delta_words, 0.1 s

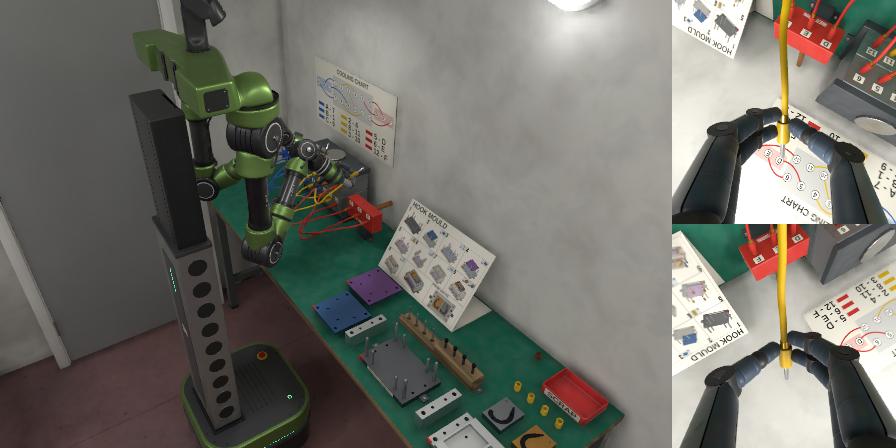R 46 932 1621, 55 53 65, -48 -44 76, 8, tips 0 -12 145, 12 11 147, -12 14 147. L -58 932 1786, 82 52 22, -48 44 76, 8, tips 0 13 144, 12 -11 146, -12 -13 147. Base. Camera 2150, 0 57 82, 100 1 0

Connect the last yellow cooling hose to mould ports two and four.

R right 0 close 8t500521489i500483492m500481492 L right 0 close 8t500479490i500515493m500520491 B488555500
